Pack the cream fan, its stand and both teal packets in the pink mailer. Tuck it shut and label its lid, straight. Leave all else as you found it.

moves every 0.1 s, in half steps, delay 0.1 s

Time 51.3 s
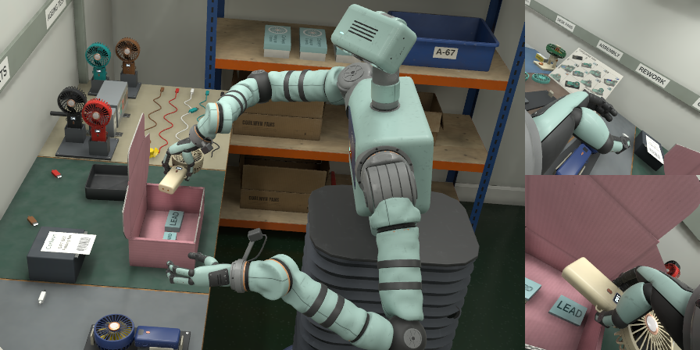C532 R462757639499600491402501519035t513514604i518563606m503560605e513722708 L476736533434521572573500568040t513487604i518434605m503435605e589757509

R492504418496476501500
R495504437497480503500
R497502461499488504500
R500500481499494502500
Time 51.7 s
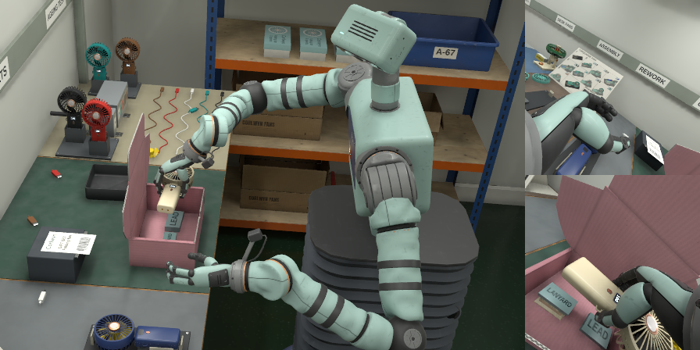C532 R461759625500599489400500505035t513514604i518563606m503560605e510724698 L476736533434521572573500568040t513487604i518434605m503435605e589757509

hold
hold
R503496503498500499500
hold
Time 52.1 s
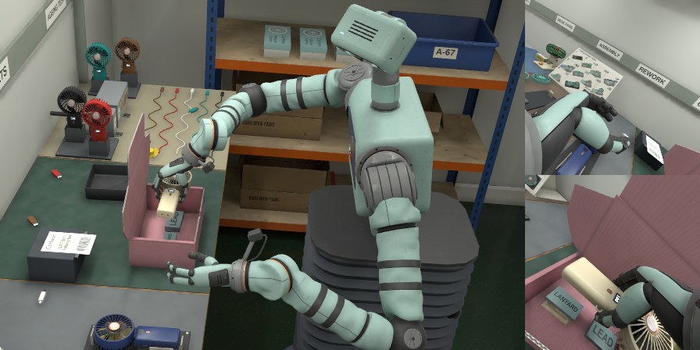C532 R461759623500599489400500503035t513514604i518563606m503560605e510724698 L476736533434521572573500568040t513487604i518434605m503435605e589757509

hold
R501496503
R501502503
R503534505491500501500
R503566505485500502500
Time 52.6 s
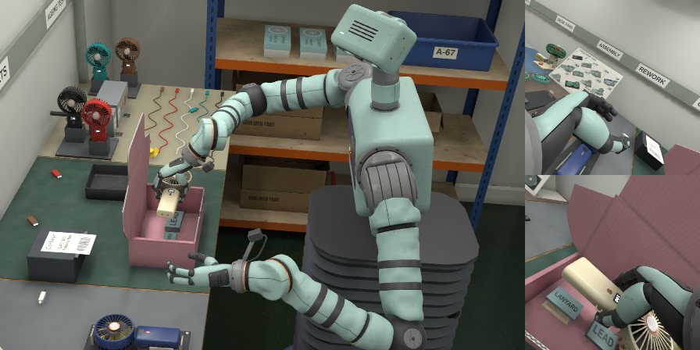C532 R461763623500599486400500503035t513514604i518563606m503560605e512726699 L476736533434521572573500568040t513487604i518434605m503435605e589757508

R503578505
R503574503
R504558501
R502538501t500505499i499496499
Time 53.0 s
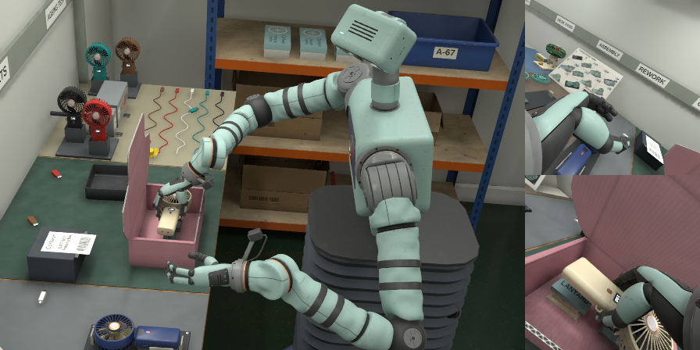C532 R461778623500598482400500503035t513514604i518563606m503560605e516736699 L476736533434521572573500568040t513487604i518434605m503435605e589757508

R501518503t500502500i500499500
Rt500499500i500501500m500501500
Rt500499500i500502500m500502500
Rt500498500i500502500m500503500
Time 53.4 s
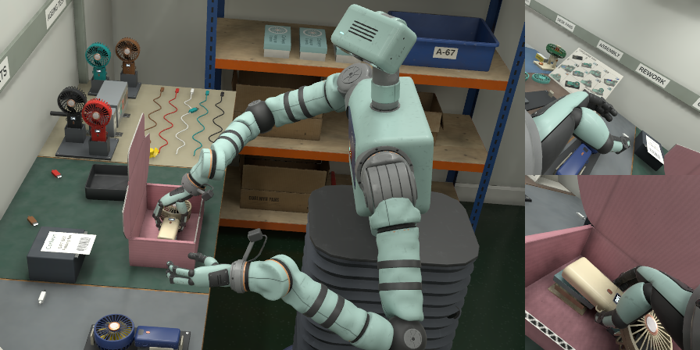C532 R461782624499598482400500503038t513513604i518565605m503561605e517737699 L476736533434521572573500568040t513487604i518434605m503435605e589757508

Rt500498500i500502500m500503500
Rt500495500i500505500m500507500
Rt501491500i500509500m500511500
Rt500493500i500509500m500509500
